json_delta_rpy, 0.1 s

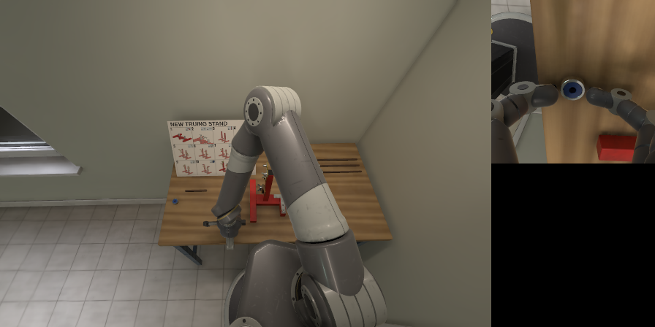R 255 292 15, 0 0 -100, 97 23 0, 30, tips 0 -29 158, 30 122 159, 0 25 160, -30 124 157. Base. Camera 9 172 981, 54 12 -83, 22 -98 0

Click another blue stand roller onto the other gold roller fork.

{"arm": {"position": {"x": -0.3, "y": -0.2, "z": -1.0}, "grip": 0.15, "thumb": {"thumb_x": 0.0, "thumb_y": 1.2, "thumb_z": 0.1}, "middle": {"middle_x": 0.0, "middle_y": -1.5, "middle_z": 0.0}}}
